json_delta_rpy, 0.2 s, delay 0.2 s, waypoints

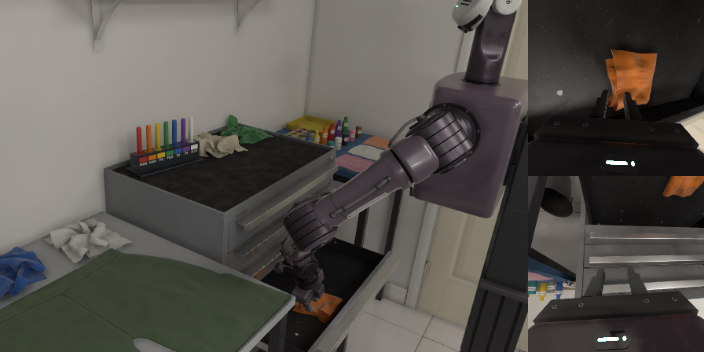R 378 -293 897, 75 13 -65, -17 99 0, 40. L 371 36 628, 0 -42 -91, -1 -91 42, 28. Base. Camera -105 1159 1545, 48 -79 -39, -84 -54 7

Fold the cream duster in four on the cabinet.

{"right": {"position": {"x": 0.2, "y": -1.0, "z": -0.1}}, "left": {"position": {"x": 0.1, "y": 2.0, "z": 21.8}, "rotation": {"roll": 0.1, "pitch": 0.1, "yaw": 0.0}, "grip": 0.26}, "base": {"forward": -0.1, "left": 0.0, "turn_left": 0.0}}
